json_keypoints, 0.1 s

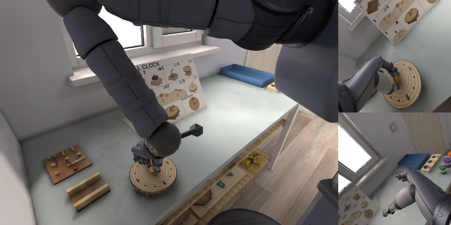R 435 -223 261, 36 88 -30, 92 -39 -3, 96, tips 15 -12 123, 21 106 124, 4 106 125, -13 107 122, -28 104 102. L 124 433 59, 1 0 -100, -94 -34 0, 18, tips 14 -27 124, 24 -59 126, 7 -62 126, -10 -40 66, -22 -39 59. Base. Camera -274 444 497, 84 -13 -52, -15 -99 0
{"right": {"points": [392.0, -328.6, 296.7, 382.1, -200.2, 262.5, 488.9, -245.3, 258.8], "thumb": [14.9, -12.0, 123.1], "index": [21.1, 105.6, 124.2], "middle": [3.9, 106.3, 125.3], "ring": [-12.5, 106.7, 121.6], "little": [-28.1, 104.4, 102.2]}, "left": {"points": [123.4, 432.7, 178.7, 106.1, 425.9, 58.6, 142.0, 439.1, 58.8], "thumb": [14.1, -27.3, 124.5], "index": [24.2, -58.9, 125.6], "middle": [6.5, -62.4, 125.6], "ring": [-10.2, -39.9, 65.9], "little": [-21.6, -38.7, 59.1]}, "base": [0.0, 0.0, 0.000]}

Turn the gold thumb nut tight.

{"right": {"points": [391.3, -328.4, 297.1, 381.5, -200.0, 262.9, 488.3, -245.1, 259.2]}, "left": {"points": [123.1, 434.2, 178.6, 106.4, 431.3, 58.5, 141.0, 436.5, 58.7], "thumb": [15.1, -30.3, 124.5], "index": [23.2, -57.9, 125.6], "middle": [6.5, -61.9, 125.4], "ring": [-10.2, -39.9, 66.1], "little": [-21.3, -38.9, 58.8]}}
